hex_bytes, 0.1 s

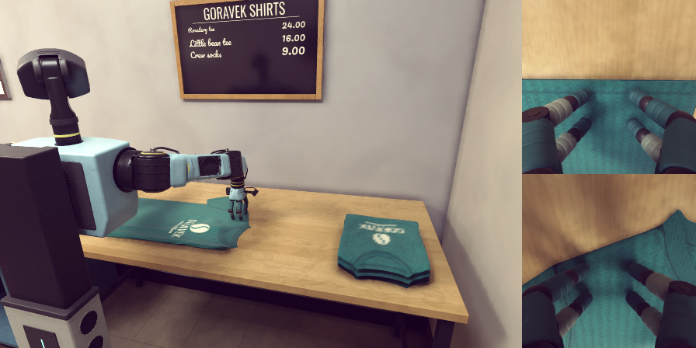R -117 650 1295, 0 100 0, -28 0 -96, 40, tips 18 -28 131, 19 28 131, -19 28 131, -19 -28 131. L -684 649 1451, 0 100 0, 27 0 96, 40, tips 19 28 131, 19 -28 131, -19 -28 131, -19 28 131. Base. Camera 668, -1 34 94, 100 3 0

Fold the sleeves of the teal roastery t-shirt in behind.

7FE7FF80D800800800A3280080080080080080080080080080080080080080080D800800800A47800800800800800800800800800800800800800800800
